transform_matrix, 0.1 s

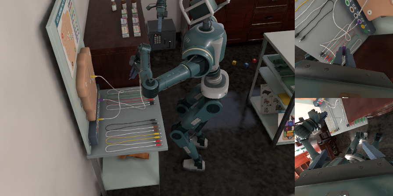R 324 -87 1177, -5 60 -80, 17 -79 -59, 110. L 436 206 999, 40 11 -91, 76 -60 26, 11. Base. Camera -22 1460 2028, 21 -71 -68, -97 -24 -4
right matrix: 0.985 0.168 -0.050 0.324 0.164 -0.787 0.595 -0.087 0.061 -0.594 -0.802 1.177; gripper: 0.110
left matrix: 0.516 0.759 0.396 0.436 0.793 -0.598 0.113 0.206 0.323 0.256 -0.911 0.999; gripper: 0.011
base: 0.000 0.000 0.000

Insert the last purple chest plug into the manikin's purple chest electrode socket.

right matrix: 0.985 0.168 -0.050 0.324 0.164 -0.786 0.596 -0.088 0.061 -0.595 -0.802 1.178
left matrix: 0.663 0.529 0.531 0.476 0.523 -0.834 0.178 0.197 0.536 0.160 -0.829 1.010; gripper: 0.000
